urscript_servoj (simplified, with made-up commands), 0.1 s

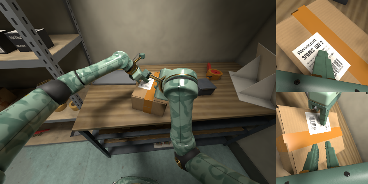R joints 36 -9 -28 130 43 -143 -5, 499 -71 210, 77 11 -63, 64 -19 75, 16. L joints 82 18 -72 72 107 -68 -6, 614 -25 141, 22 -64 -74, -95 -32 -1, 0. Torso joints 320. Base. Head 3 45. Camera 154 5 498, 71 4 -71, 5 -100 0
right: servoj([0.6319, -0.1628, -0.4817, 2.2665, 0.7539, -2.4917, -0.0881])
right: rq_move(217)
left: servoj([1.4380, 0.3130, -1.2609, 1.2560, 1.8636, -1.1869, -0.1068])
left: rq_move(255)
set_torso([0.320])
set_base([0.000, 0.000, 0.0000])
set_head([0.0534, 0.7858])

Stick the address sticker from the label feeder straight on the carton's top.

right: servoj([0.6316, -0.1655, -0.4828, 2.2682, 0.7530, -2.4955, -0.0873])
left: servoj([1.4541, 0.3439, -1.2655, 1.3251, 1.8661, -1.2032, -0.0516])
set_base([0.000, 0.000, -0.0001])
